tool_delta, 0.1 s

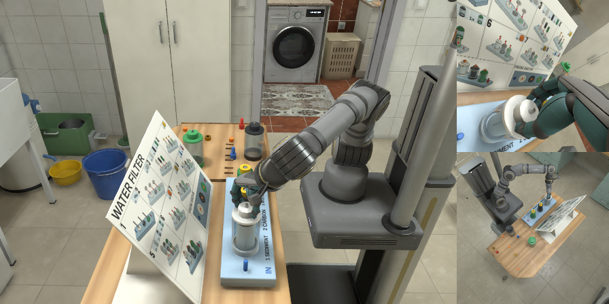R 40 523 575, 0 100 0, -59 0 80, 36, tips 12 15 105, 20 63 105, 5 63 105. Base. Camera 684, 0 55 84, 100 0 0

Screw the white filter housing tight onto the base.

R500501499500500438503t501498500i500501500m500501500 B500500500
